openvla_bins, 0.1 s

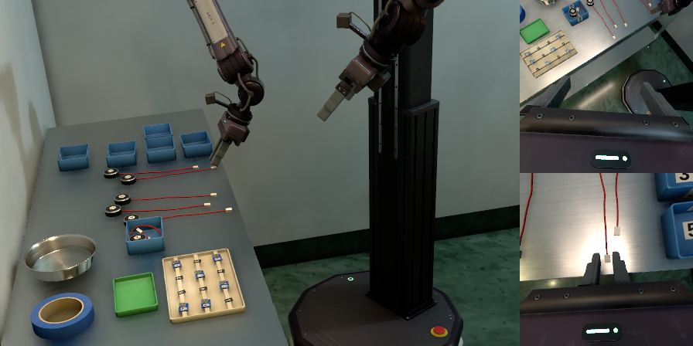R -119 -37 1921, -47 84 28, -18 -40 90, 18. L 150 -137 1411, -49 62 62, 48 -40 78, 110. Base. Camera 792, -7 -91 -42

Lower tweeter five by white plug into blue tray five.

127 131 129 127 128 128 42 128 128 128 128 128 128 255 128 128 128
